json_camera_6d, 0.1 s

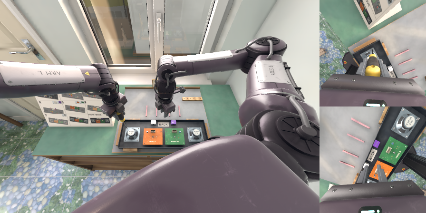R 24 35 652, -1 57 82, 50 71 -49, 25. L -203 46 620, 0 57 82, 55 -68 48, 32. Base. Head -30 55. Camera 732, 0 -57 -82
{"right": {"position": [0.024, 0.035, 0.652], "rotation": [0.866, -0.407, 0.291, 0.501, 0.714, -0.490], "gripper": 0.025}, "left": {"position": [-0.203, 0.046, 0.620], "rotation": [-0.836, -0.452, 0.312, 0.549, -0.685, 0.480], "gripper": 0.032}, "base": [0.000, 0.000, 0.000], "head": [-0.524, 0.960]}

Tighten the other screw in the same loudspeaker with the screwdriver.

{"right": {"position": [0.024, 0.035, 0.652], "rotation": [0.866, -0.407, 0.291, 0.500, 0.714, -0.490], "gripper": 0.025}, "left": {"position": [-0.203, 0.044, 0.617], "rotation": [-0.959, -0.234, 0.161, 0.284, -0.785, 0.551], "gripper": 0.000}, "base": [0.000, 0.000, 0.000], "head": [-0.524, 0.960]}
